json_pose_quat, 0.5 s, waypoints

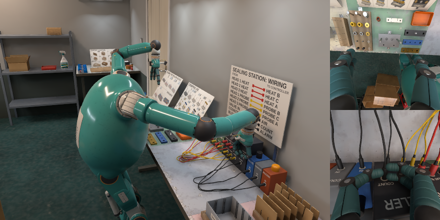R 538 -345 95, 0 17 -99, -10 98 17, 4, tips 0 -11 129, 12 10 131, -12 9 130. L 299 360 337, 0 0 -100, 0 -100 0, 126, tips 0 75 145, 12 -74 147, -12 -74 147. Base. Camera -163 -1268 733, 29 89 -34, 95 -31 1
{"right": {"position": [0.538, -0.345, 0.095], "rotation": [0.004, -0.048, 0.995, 0.084], "gripper": 0.004, "thumb": [0.000, -0.011, 0.129], "index": [0.012, 0.010, 0.131], "middle": [-0.012, 0.009, 0.130]}, "left": {"position": [0.299, 0.360, 0.337], "rotation": [0.001, 1.000, 0.001, 0.001], "gripper": 0.126, "thumb": [0.000, 0.075, 0.145], "index": [0.012, -0.074, 0.147], "middle": [-0.012, -0.074, 0.147]}, "base": [0.000, 0.000, 0.000]}

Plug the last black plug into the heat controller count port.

{"right": {"rotation": [0.001, -0.048, 0.995, 0.084], "gripper": 0.011, "thumb": [0.000, -0.015, 0.129], "index": [0.012, 0.014, 0.131], "middle": [-0.012, 0.013, 0.130]}, "left": {"position": [0.300, 0.360, 0.336], "rotation": [0.001, 1.000, 0.001, 0.000]}, "base": [0.000, 0.000, 0.001]}
